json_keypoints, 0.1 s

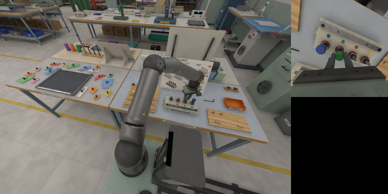R -250 -517 93, 0 0 -100, 89 46 0, 27. Base. Camera -49 75 735, 16 -62 -77, -97 -25 0
{"arm": {"points": [-249.8, -517.3, 213.1, -270.5, -528.3, 93.1, -229.1, -506.6, 93.0]}, "base": [0.0, 0.0, 0.000]}

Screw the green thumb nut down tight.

{"arm": {"points": [-249.7, -517.3, 212.1, -270.0, -517.5, 92.1, -229.5, -517.4, 92.0]}}
